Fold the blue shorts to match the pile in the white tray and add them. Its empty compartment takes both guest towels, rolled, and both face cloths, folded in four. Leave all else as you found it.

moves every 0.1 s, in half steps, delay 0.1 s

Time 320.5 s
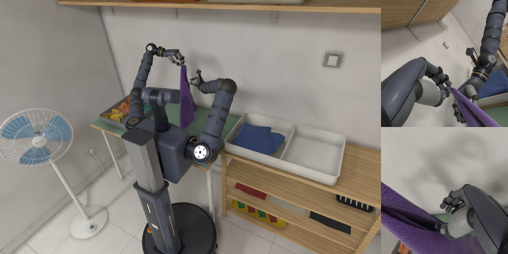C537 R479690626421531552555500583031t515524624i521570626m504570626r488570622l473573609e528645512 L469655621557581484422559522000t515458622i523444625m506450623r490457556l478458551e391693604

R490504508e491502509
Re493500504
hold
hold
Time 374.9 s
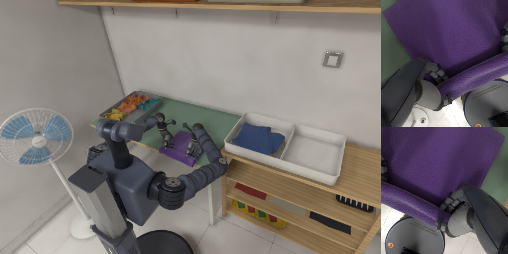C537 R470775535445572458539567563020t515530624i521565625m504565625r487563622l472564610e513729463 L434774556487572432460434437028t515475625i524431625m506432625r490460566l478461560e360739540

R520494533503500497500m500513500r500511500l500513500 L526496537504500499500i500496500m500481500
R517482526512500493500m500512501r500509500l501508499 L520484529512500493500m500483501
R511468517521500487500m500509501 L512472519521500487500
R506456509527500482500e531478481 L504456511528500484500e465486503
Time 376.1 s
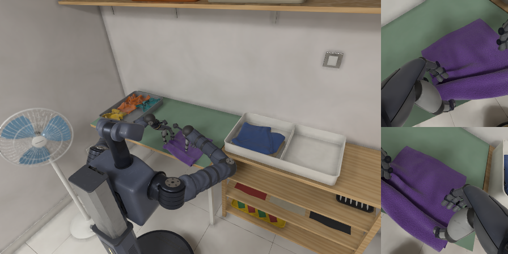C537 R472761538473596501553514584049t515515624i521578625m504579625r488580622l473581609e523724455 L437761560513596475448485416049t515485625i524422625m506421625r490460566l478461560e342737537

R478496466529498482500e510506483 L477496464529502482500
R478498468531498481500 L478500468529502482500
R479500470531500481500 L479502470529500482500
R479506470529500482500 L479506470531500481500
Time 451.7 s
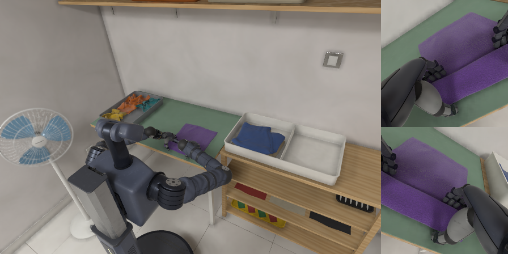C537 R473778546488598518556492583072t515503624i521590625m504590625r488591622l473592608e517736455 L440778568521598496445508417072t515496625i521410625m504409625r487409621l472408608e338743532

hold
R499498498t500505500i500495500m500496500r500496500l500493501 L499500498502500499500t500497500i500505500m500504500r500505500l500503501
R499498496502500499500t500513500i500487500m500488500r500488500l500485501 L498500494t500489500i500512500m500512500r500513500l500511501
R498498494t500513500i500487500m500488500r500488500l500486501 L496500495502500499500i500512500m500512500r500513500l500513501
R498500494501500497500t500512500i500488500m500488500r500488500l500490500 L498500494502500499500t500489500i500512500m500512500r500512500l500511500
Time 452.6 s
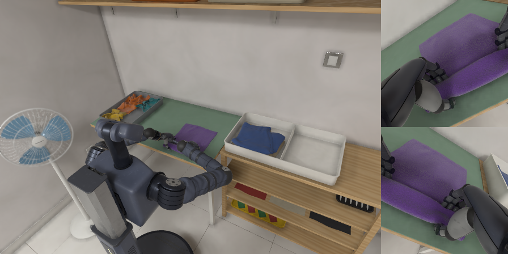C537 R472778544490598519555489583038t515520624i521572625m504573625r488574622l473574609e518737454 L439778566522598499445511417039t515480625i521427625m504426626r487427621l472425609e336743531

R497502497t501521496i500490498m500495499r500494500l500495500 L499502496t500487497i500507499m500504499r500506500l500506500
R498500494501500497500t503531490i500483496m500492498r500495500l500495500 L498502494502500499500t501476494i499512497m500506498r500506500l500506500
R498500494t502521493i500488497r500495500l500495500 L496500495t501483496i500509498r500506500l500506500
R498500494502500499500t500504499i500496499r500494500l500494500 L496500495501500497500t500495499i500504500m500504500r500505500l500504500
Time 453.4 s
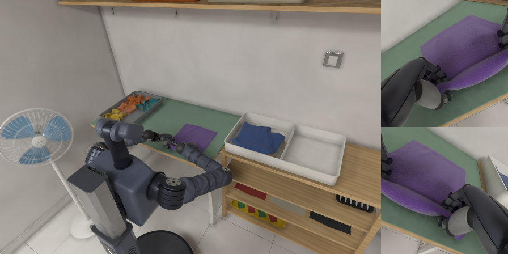C537 R471778542492597521555486583012t516537622i521562624m504565625r488562622l472563609e518736453 L438778565523597501445514418017t515467623i521436625m504434625r487437622l472435609e334743529

R500500500i500500501l500498500
Rt500497501l500498500 Lt500501500l500501500
Rr500499500 Lt500501500r500502500l500501500
Rm500499501l500499500
Rt500499501 Lt500502500
R501498502494500502500r500499500 L501498502496498501500m500500501
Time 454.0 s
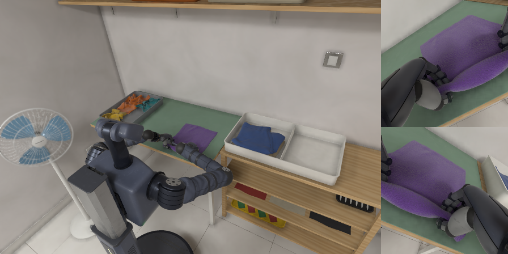C537 R471778543491597522555486583017t515532624i521562625m504564625r488559622l472560609e518737453 L438778565523597501445514418019t515469624i521437625m504435625r487440622l472438609e334743529

R501496502490500506500r500498500l500499500 L501496502490498506500i500500501
R504494505485500510500i500499500m500499500l500498500 L504496505485500510500
R505494507481500512500t500501500r500498500 L505494507479500513500t500500501
R505492507479500513500m500499500 L505492507477500513500l500501500
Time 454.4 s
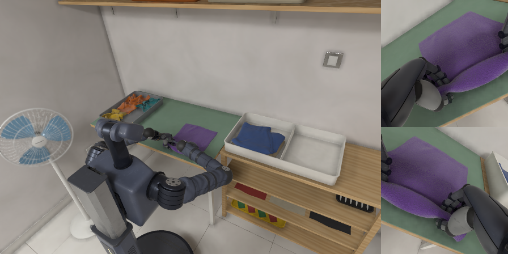C537 R471777543487598515555495583017t515531625i521562625m504563625r488557622l472559609e518735454 L438777565519598494445506417020t515471624i521436626m504435625r487440622l472438609e337742531

R505492507478500515500i500499500m500499500 L505492507480500515500m500501500r500501500
R505494507478500515500m500499500l500499500 L503494507480500515500t500499500i500501500l500502500
R505494507479500513500i500499500m500499500r500499500 L505494507477500513500t500498500m500502500r500502500
R506494509479502513500t500501500i500499500 L506494509477500513500i500502500
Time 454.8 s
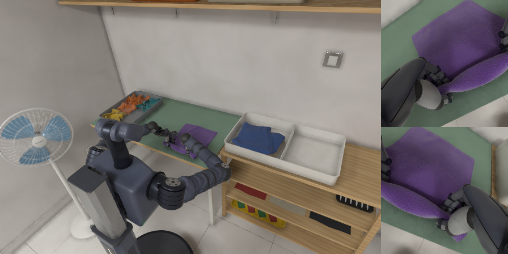C537 R472776544475597497554516582015t515531625i521560625m504562625r488556622l472558609e516732458 L439776566507597477446484418020t515471624i521437626m504436625r487441622l472440609e346740536

R506496509478502515500m500499500 L506494509480500515500
R506496509478500515500i500499500 L506496509480500515500t500499500m500501500r500501500l501501500
R507496508479500513500t500501500m500499500r500499500l500499500 L506496509477500513500t500498500i500502500m500502500r500502500l501502500
R508496510479500513500i500499500 L506496510477500513500
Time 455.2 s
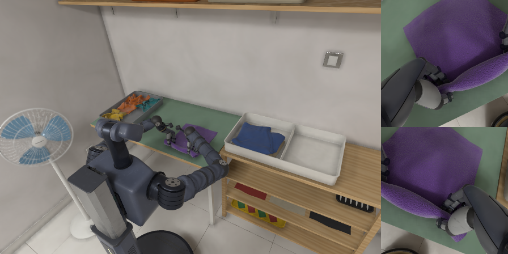C537 R472775545465592482552535578014t515532625i521560625m504561625r488556622l472557609e513730463 L440775567497592461448465422017t515469625i521438626m504437626r487443622l472441609e355737539

R506498510480500515500t500502500i500499500m500499500e483484522 L507496512479500513500
R506496510480502515500r500499500 L507496512479500513500t500498499i500502499m500502499r500502500l500502500
R508496510480502515500i500499500m500499500l500499500 L506496510479500513500
R509498511480500515500i500498500m500499500r500498499 L508498510480498515500
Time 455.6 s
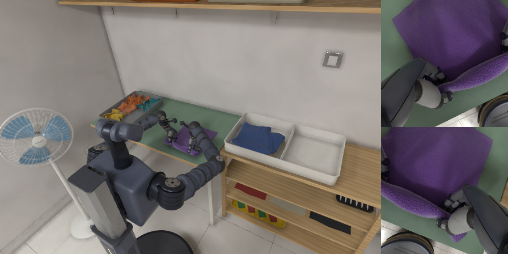C537 R474774546457585470548550572012t516533625i521559625m504560625r488555622l472556609e510727467 L441774569490585448452450428014t516468625i521440626m504439626r487445622l473443609e363735541

R509498511480500515500t500502499l501499500 L507500512480498515500t499499500m500501500
R506498509485500510500m500499500l501499500 L506498510485500510500
R504500505490500506500m500499500 L504498505490500506500
R501500502l500499500 L501498502
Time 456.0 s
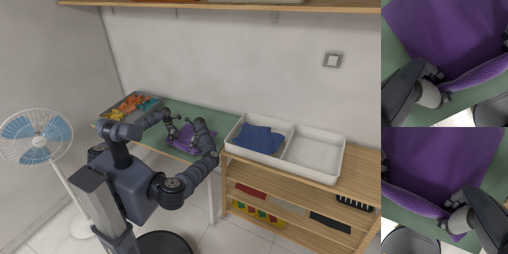C537 R475773548448574458542565563011t516533624i521558626m504559626r488553621l473555609e502724473 L442773571482574436458435436013t515468624i521441625m504440625r487446622l473444609e375731542

L500500500498500501500
R500500500500500500500
hold
hold
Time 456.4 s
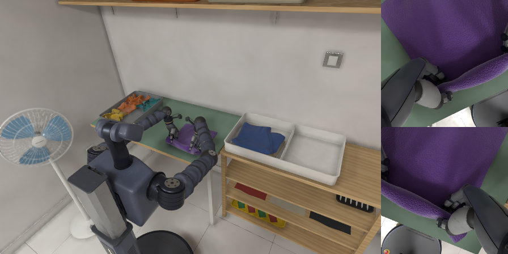C537 R475773549447573457541567562010t516533624i521558626m504559626r488553621l473554609e501724474 L442773571482573434459433438012t515468624i521441625m504440625r487446622l473444609e375731542

R501498504504500499500 L501498502504500499500t500499500
R502498506507500495500t500499500i500502500m500502500r499503501l499504500 L504498505507500495500t500501500i500498500m500498500r500496500l499496500
R506498509510502494500t499495500i500507500m500506500r499510501l500507500 L506500509510500494500t500505500i500494500m500494500r500492500l499490500
R508500510512502493500t500492500i500510500m500509500r500511500l500513500 L506500510512502493500t500507500i500491500m500492500r500487500l500488500
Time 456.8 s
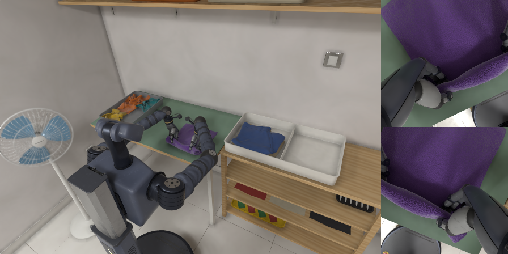C537 R475773549448575459542564564011t515533624i521558626m504559626r488554621l472555609e502724473 L443773572483575436458436436013t515468624i521440625m504439625r487445622l472443609e375731542

R508500510514500492500t500493500i500509500m500508500l500511500 L506498510514502492500t500506500r500488500l501491500
R508500510515500490500i500505500r500508500l501509500 L508498510515500490500l501493500
R506498510515500490500r500506500l500505500 L508500510515500490500
R506500510515500490500 L506500510515500490500
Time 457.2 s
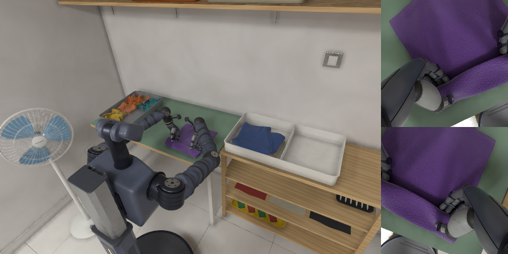C537 R477773552454583468547553570029t515525624i521569626m504569626r487567622l473569609e505725471 L445773575488583445453447430028t515475624i521431625m504432625r487431622l473430609e371732542

R506502510517500489500 L506502510517500489500e476504499
R506502510517500489500 L506502510517500489500e476504499
R507502506512500493500 L505502507511500491500
R503502503509500496500 L504502505509500494500
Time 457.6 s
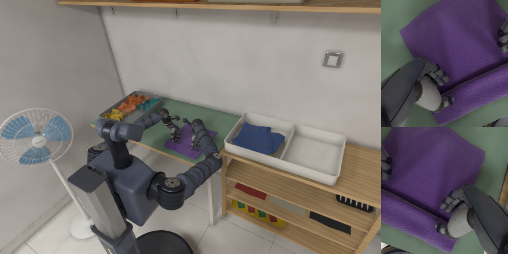C537 R479774555460589478551542575029t515525624i521569626m504569626r487569622l472571609e508726469 L446774577494589455449458425029t515475624i521431625m504432625r487430622l473429609e367733542

R501502504506500498500
hold
hold
hold
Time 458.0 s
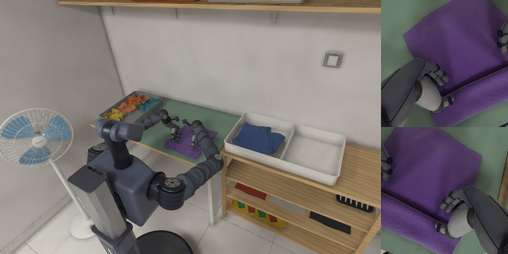C537 R480774556462591481551538577029t515525624i521569626m504569626r487569622l472571609e509727468 L447774578496591458448462423029t515475624i521431625m504432625r487430622l473429609e366734541

R499484498503500497500 L499486498505498496500
R499470496508498493500 L497470497510498494500
R497460493513496488500e523482488 L493460494514498492500
R493460488516494487500 L490460491518498491500
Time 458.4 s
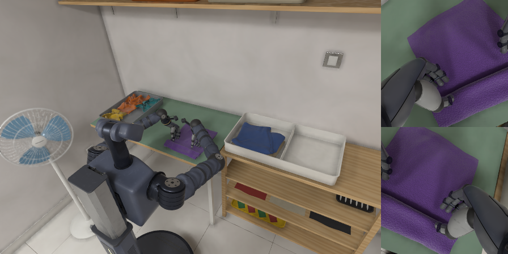C537 R479769555467593486552531580029t515525624i521569626m504569626r487569622l472571609e511724466 L446769577500593464448470420029t515475624i521431625m504432625r487430622l473429609e362734542

R492472486517492484500 L488474487522502489500
R489488483519492482500 L488488486525506488500
R487498477522490480500 L483498479528510489500
R484500472522488480500 L481500473528512489500
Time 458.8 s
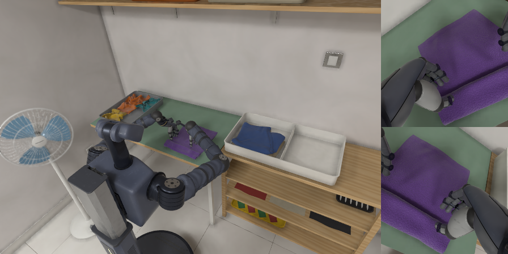C537 R478765552479598496550514585029t515525624i521569626m504569626r487569622l472571609e515724463 L444766575507598479444487418029t515475624i521431625m504432625r487430622l473429609e354735540

R479502465521488478500 L478500468528514489500
R476502462523488478500 L474502463528514489500
R474504457521488478500 L470504458528512489500
R474502450522488480500e518508475 L469504454530512488500e427496469
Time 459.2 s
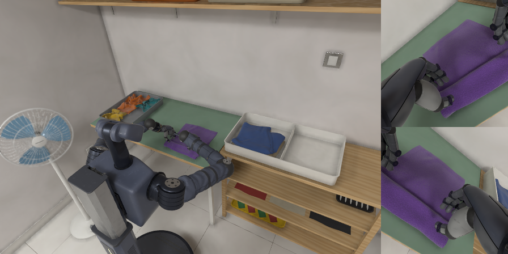C537 R473766544497599514542489590029t515525624i521569626m504569626r487569622l472571609e521727456 L438766568515599502436512424029t515475624i521431625m504432625r487430622l473429609e337737534

R469502445522488480500e514508477 L465504451530514488500
R469506445522490480500e509516479 L464504448526514490500
R475506454517492484500e505514485 L471504456520510492500
R483504468511494489500 L479504470515506494500
